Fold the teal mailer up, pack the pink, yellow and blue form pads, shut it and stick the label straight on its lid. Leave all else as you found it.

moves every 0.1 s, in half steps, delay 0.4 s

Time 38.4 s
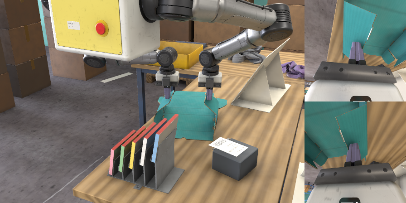C523 R556644587501600500598500482000e600554532 L515644595499600499598501481000e435599618

R603504480 L396504519
R600522482e516492462 L397522517e397486513
R595536482e507502474 L402536517e400484506
R585546484 L413548515e413488498
R569548485500500500500 L429552512
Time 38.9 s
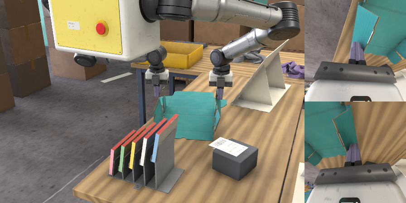C523 R572642584500600500598500481000e604552526 L500642598500600500598500481000e424598620

R540532492 L461534506
R513512499 L487512501
hold
hold
hold
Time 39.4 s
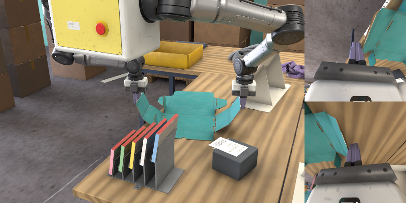C523 R594652580500600500598500481000e606554518 L477653602500600500598500481000e400595621

hold
R515460498500496500540 L484462494500504500540
R527422497500490500540 L472424482500510500540
R511406502500470500540 L491416463500528500540
R477418508498450501540e511448495 L523430443500548500540
R447442514500442500540 L547448428500558500540
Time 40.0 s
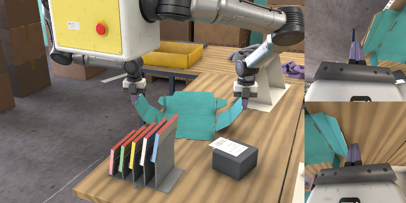C523 R594653580500600500598500482000e605554518 L477653602500600500598500481000e399595621

R432468519500440500540 L558466423500560500539e600512508
R418490524498438501540 L564492422501558502500
R412502529500438500540 L568510424501556502500
R410506531500438500540 L572520424500554500500
R408508530500438500540e475506565 L572522424500554500500
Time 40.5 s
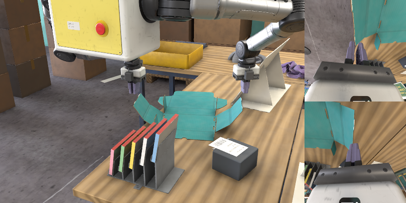C523 R592633582500600500599500513000e609543515 L479635590500600500588500453014e404593624

R409512529500440500540e470508569 L572522424498554501500
R416522527500440500540e466514566 L573522425497552499500
R430548523500444500540e461530562 L571524425499552498500
R448576519500448500533e459548552 L567532427499552498500
R470596509500458500500e461560536 L556554439497550499500
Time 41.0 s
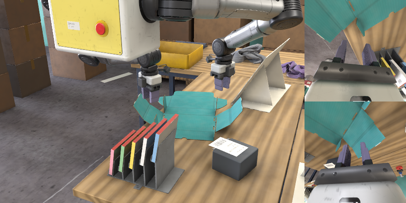C523 R569633589500600500576500565033e604544529 L497637570499600501553501415044e433597620

R486604504501466502500e464560525 L541576453497544499500
R495606503501472502500 L521594470497538499500
R498602504500474500500 L510600479494530499500
R498580501500484500500 L502590489496520500500
R498554501502494499500 L500572493497514499500
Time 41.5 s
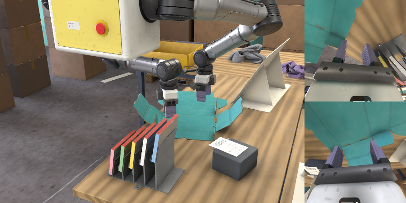C523 R553648594500600500536500593078e594553544 L515646551500600500507500400044e457598609

R503540501502498499500 L502554499e502510485
R501536502 L500542500
R500522500 L498524501
hold
hold
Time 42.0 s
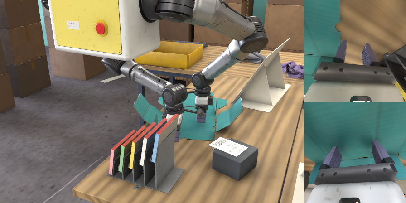C523 R552671595500600500519500598084e585568547 L518669545499600497482497402044e460602600

L500504519
L503502534
L502500537
hold
L499500513
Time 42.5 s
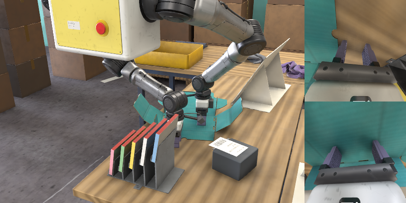C523 R552673595500600500518500598084e584569547 L519674545500600498481498402044e460603598

L498498511
L498492511503500501500
L500486512504500500500
L500480512
L501472513
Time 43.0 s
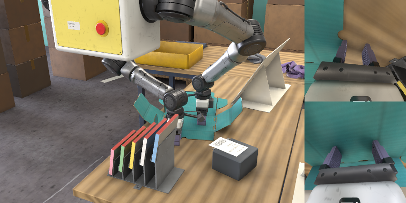C523 R552673596500600500518500598084e584570548 L519674549499600496481496402043e460602600

L502468518
L502464522500498500500
L503464527494498502500
L505466530489500502500
L504468533489500502500
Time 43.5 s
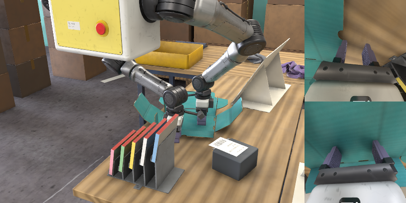C523 R552673596500600500519500598084e584570548 L519670550499600497481497402043e460601602

L504470528491498501500e495480529
L501476513503498498500
L498486497517500497500
L498506501526500496500
L504526528532500494500
